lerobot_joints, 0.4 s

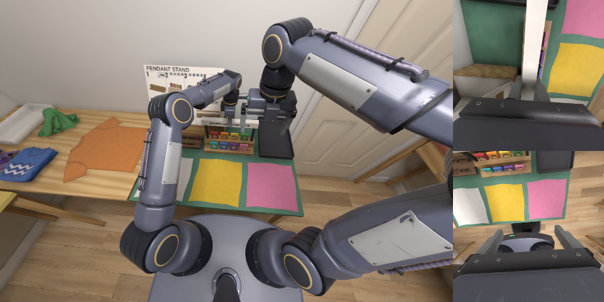R joints -30 14 9 86 -18 93 40, 370 -75 421, 0 0 -100, 0 -100 0, 110. L joints -16 61 8 49 -26 79 -62, 618 39 203, 0 0 -100, -100 0 0, 26. Torso joints 556. Base. Head 5 55. Camera 45 6 759, 57 5 -82, 9 -100 0
{"right_j1.pos": -30.4, "right_j2.pos": 13.7, "right_j3.pos": 8.7, "right_j4.pos": 86.3, "right_j5.pos": -17.5, "right_j6.pos": 93.0, "right_j7.pos": 40.2, "right_grip.pos": 100, "left_j1.pos": -16.2, "left_j2.pos": 61.1, "left_j3.pos": 7.5, "left_j4.pos": 49.0, "left_j5.pos": -25.9, "left_j6.pos": 78.6, "left_j7.pos": -62.5, "left_grip.pos": 23, "t1.pos": 555.7, "forward.pos": 0.0, "left.pos": 0.0, "turn_left.pos": 0.0, "pan.pos": 5.1, "tilt.pos": 55.0}

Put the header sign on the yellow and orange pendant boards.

{"right_j1.pos": -30.4, "right_j2.pos": 13.7, "right_j3.pos": 8.7, "right_j4.pos": 86.3, "right_j5.pos": -17.5, "right_j6.pos": 93.0, "right_j7.pos": 40.2, "right_grip.pos": 100, "left_j1.pos": -16.1, "left_j2.pos": 61.7, "left_j3.pos": 7.5, "left_j4.pos": 48.9, "left_j5.pos": -25.9, "left_j6.pos": 78.1, "left_j7.pos": -62.5, "left_grip.pos": 0, "t1.pos": 555.7, "forward.pos": -0.1, "left.pos": 0.0, "turn_left.pos": 0.0, "pan.pos": 5.1, "tilt.pos": 54.9}
